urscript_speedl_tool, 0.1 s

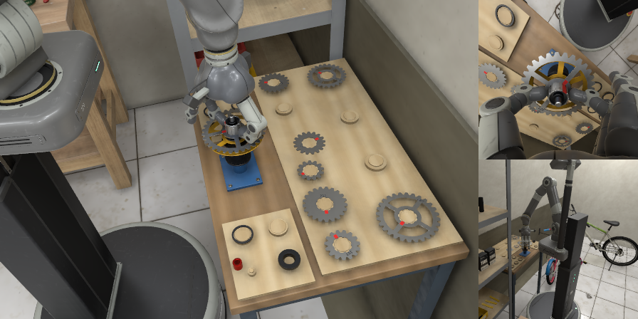R -82 638 687, 0 100 0, -72 0 69, 38, tips 0 -32 158, 30 100 174, 0 30 160, -30 103 172. Base. Camera 1567, -8 73 68, 99 11 0

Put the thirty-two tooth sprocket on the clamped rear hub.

speedl(in_tool([-0.001, -0.001, 0.019, 0.00, 0.00, 0.00]), a=5)
rq_move(215)
set_thumb([0.000, 0.000, 0.000])
set_index([0.000, 0.000, 0.000])
set_middle([0.000, 0.000, 0.000])
set_ring([0.000, 0.000, 0.000])
set_base([0.000, 0.000, 0.00])
